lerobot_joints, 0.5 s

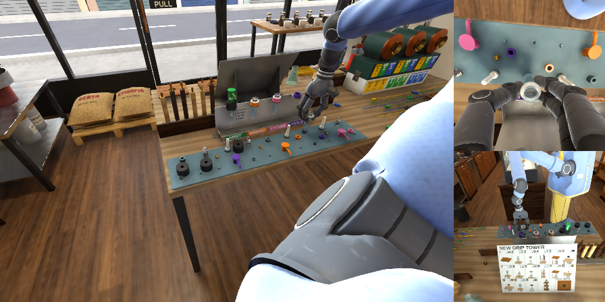R joints 17 121 -43 102 -59 27 28, 408 -868 891, 3 5 -100, 42 91 6, 16, tips 0 -21 176, 15 17 178, -15 17 178. Torso joints 550. Base. Camera 112 -68 1374, 54 -52 -66, -70 -71 0
{"j1.pos": 16.7, "j2.pos": 121.1, "j3.pos": -43.2, "j4.pos": 101.8, "j5.pos": -58.6, "j6.pos": 26.6, "j7.pos": 27.7, "grip.pos": 10, "thumb_x.pos": 0.0, "thumb_y.pos": -21.4, "thumb_z.pos": 176.2, "index_x.pos": 15.2, "index_y.pos": 16.9, "index_z.pos": 177.5, "middle_x.pos": -15.2, "middle_y.pos": 16.9, "middle_z.pos": 178.0, "t1.pos": 550.3, "forward.pos": 0.0, "left.pos": 0.0, "turn_left.pos": 0.0}

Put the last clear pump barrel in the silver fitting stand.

{"j1.pos": 16.7, "j2.pos": 122.5, "j3.pos": -42.0, "j4.pos": 101.6, "j5.pos": -59.7, "j6.pos": 28.2, "j7.pos": 27.3, "grip.pos": 0, "thumb_x.pos": 0.0, "thumb_y.pos": -12.2, "thumb_z.pos": 173.6, "index_x.pos": 15.2, "index_y.pos": 10.5, "index_z.pos": 175.5, "middle_x.pos": -15.2, "middle_y.pos": 9.5, "middle_z.pos": 175.1, "t1.pos": 550.4, "forward.pos": 0.0, "left.pos": 0.1, "turn_left.pos": 0.0}
